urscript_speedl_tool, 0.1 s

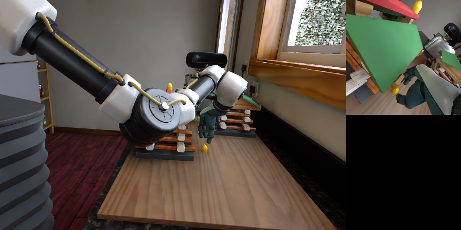R 138 294 756, 0 100 0, -27 1 96, 31, tips 15 24 125, 24 70 125, 7 70 125, -10 41 66, -21 39 60. Base. Camera 366, 2 28 96, 100 -6 0

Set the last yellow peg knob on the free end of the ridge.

speedl(in_tool([0.000, 0.000, 0.000, 0.00, 0.00, 0.00]), a=5)
rq_move(171)
set_thumb([0.000, 0.000, 0.000])
set_index([0.000, 0.000, 0.000])
set_middle([0.000, 0.000, 0.000])
set_ring([0.000, 0.000, 0.000])
set_little([0.000, 0.000, 0.000])
set_base([0.000, 0.000, 0.00])
